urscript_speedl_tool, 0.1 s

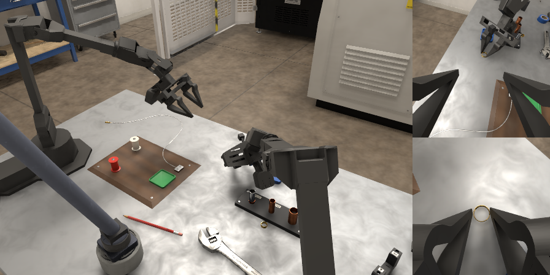R 69 667 789, -24 82 52, 91 1 41, 26. L -60 526 876, 63 71 -33, -42 -5 -91, 66. Camera 679, -3 58 81, 100 5 0

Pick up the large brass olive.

speedl(in_tool([0.000, 0.000, 0.000, 0.01, 0.00, -0.02]), a=5) # right
rq_move(109) # right
speedl(in_tool([0.000, 0.000, 0.000, 0.00, 0.00, 0.00]), a=5) # left
rq_move(0) # left
